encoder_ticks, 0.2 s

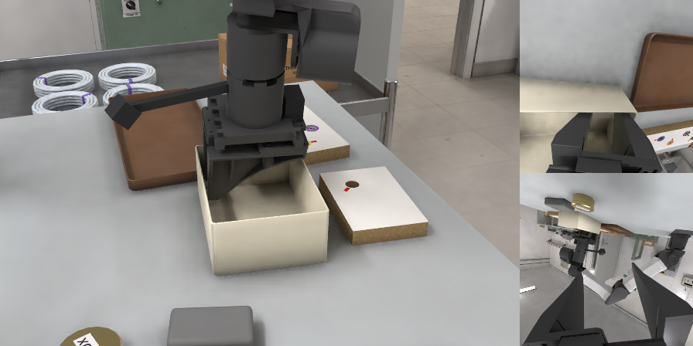R joints 64 -70 166 9 93 -22, 193 -91 125, 48 84 -26, -85 37 -37, 75. L joints 18 39 74 71 101 19, 422 203 26, -2 20 -98, -1 98 20, 30. Camera 387 -382 363, 13 86 -49, 99 -16 -1
2773,1255,3939,2147,3109,1799,75,2250,2495,2895,2856,3195,2266,30

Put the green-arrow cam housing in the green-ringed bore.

2773,1255,3939,2147,3109,1799,75,2252,2499,2904,2845,3200,2270,30
